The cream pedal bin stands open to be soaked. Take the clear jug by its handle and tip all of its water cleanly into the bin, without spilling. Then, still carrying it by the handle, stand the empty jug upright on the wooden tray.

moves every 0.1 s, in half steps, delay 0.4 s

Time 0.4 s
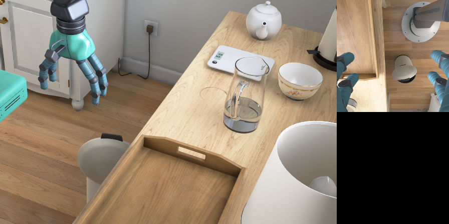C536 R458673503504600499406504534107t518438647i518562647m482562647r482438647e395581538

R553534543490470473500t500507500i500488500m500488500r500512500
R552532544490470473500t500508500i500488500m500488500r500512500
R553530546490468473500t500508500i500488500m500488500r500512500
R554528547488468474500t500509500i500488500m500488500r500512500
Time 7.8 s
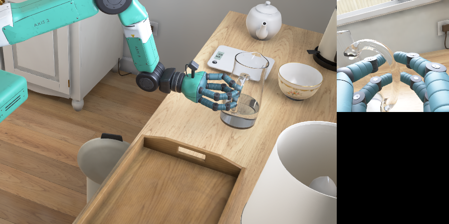C536 R560708561595497468469520407009t515483647i518509645m482516647r482493644e470641572

R499492498509500496500i498469480m499457472r498525485
Rt505532482i498469480m498457472r498525485
Ri498469480m498457472r498525485
Ri498469480m498457472r498525485
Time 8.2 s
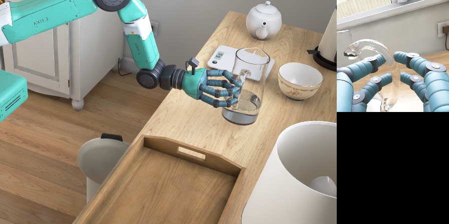C536 R560707561595496468469521407009t515483647i518508645m482516647r482493644e470641572

Ri498469480m498457472r498525485
R497494500508500494500i498469480m498457472r498525486
R497492500i498469480m498456472r497525486
Ri497469480m498456472r497525486
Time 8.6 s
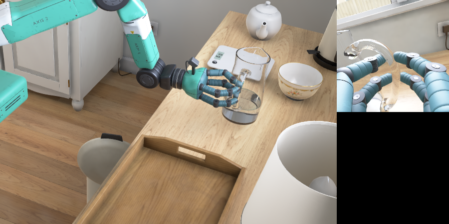C536 R560707561595496468469522407009t515483647i518509645m482516647r482493644e470641572

Ri497469480m497456471r497525485
Ri497469480m497456471r497525485
Ri497469480m497456471r497525486
R497494500i497469480m497456471r497524486
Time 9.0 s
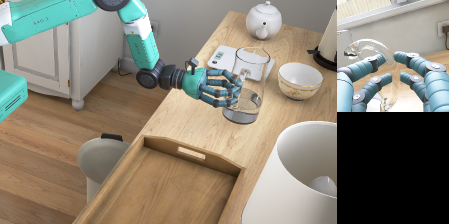C536 R560707561595496468469522407009t515483647i518509645m482516647r482493645e470641572

R491492501508500497500i497469480m497456471r496524486
R483488507509500499500i497469481m497456471r496524486
R468480513i496469481m497456471r496524486
R454476521508502497500t505532481i496469480m497456470r496524486
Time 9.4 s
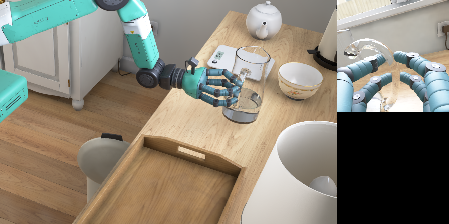C536 R560706561595496468469522407009t515483647i518509645m482516647r482493645e470641572

R434472528506504495500i496469480m496456470r496524486
R418470537508508494500i496469480m496456470r496524486
R408470544509510496500i496469480m496456470r496524486
R405472546508512497500i496469480m496456470r495524486
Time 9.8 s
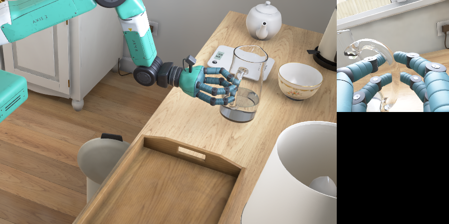C536 R556705563595497468469522408009t515483647i518509645m482516647r482493645e467636574

R405478546506514495500i496469480m496456470r495524486
R404482545506514495500t505532481i495469480m496456470r495524487
R405488546506516495500i495469480m496456470r495524487
R407490545506516498500i495469481m496456470r495524487
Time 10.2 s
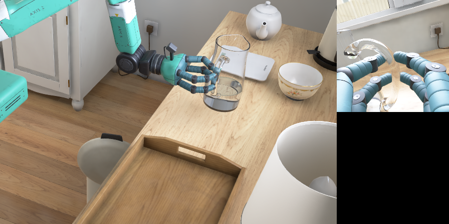C536 R540700571593498463464523409009t516483647i518509645m482516647r482492645e458629585

R408496547505516496500i495469480m496456470r495524486
R408500547505516496500i495469480m495456470r495524487
R408504547505516496500i495469480m495456470r494524487
R407506545503516498500i495469481m495456470r494524487
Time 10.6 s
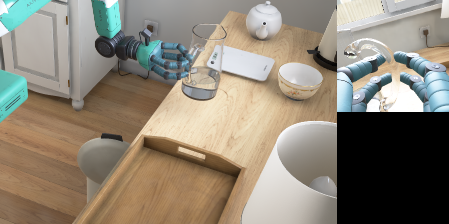C536 R521698579589498454455522413010t516483647i518509645m482516647r482492645e447626598

R407512545503514498500t505533481i495469481m495456470r494524487
R407518545503514498500i494469481m495456470r494524487
R408522547502514499500i494469481m495456470r494524487
R408526547501516502500i494469480m495456469r494523487
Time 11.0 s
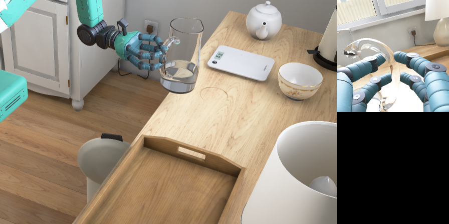C536 R502699589583498445446520418010t516483647i518509645m482516647r482492645e436627610

R408532544501514502500i494469480m495456469r494524487
R407536542500514500500i494469480m495456469r494524487
R407540542498514501500i494469480m495456469r494524487
R409542541498514504500i494469481m495456470r493524487
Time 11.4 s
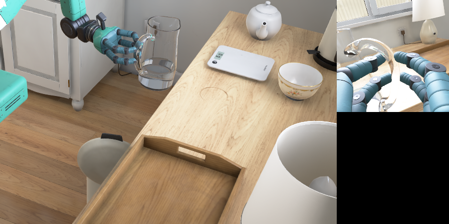C536 R484703598578499437438517423010t516483647i518509646m482515647r482492645e423631621

R412546539498514504500i494469480m495456469r493524487
R411550537496516505500i494469480m495456469r493524487
R415556537497516507500i494469480m494456469r493524487
R419558534496516508500i494469481m494456469r493524487
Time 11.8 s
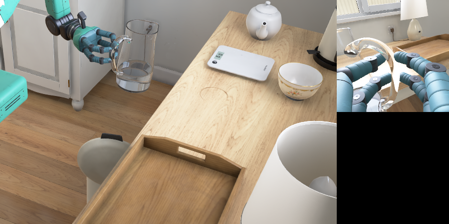C536 R465711607571500430430511429010t516483647i518509645m482515646r482492645e411640630

R419562531496516508500i493469481m494456469r493524487
R421564530494516509500i493469481m494457469r493524487
R424566528495516511500i493469481m494457469r493524487
R429568524494516512500i493469481m494457469r493524487
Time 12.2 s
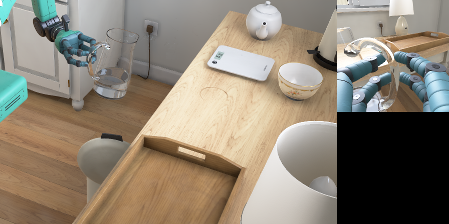C536 R448722614564502423423502437010t517483647i518509645m482515646r482492645e401651637

R435572523495516514500i493469481m494457470r493525487
R441574518495514514500i493469481m494456469r493525487
R449574515495512514500i493469481m494457469r492525486
R455572513495510514500i493469481m494457469r492526486
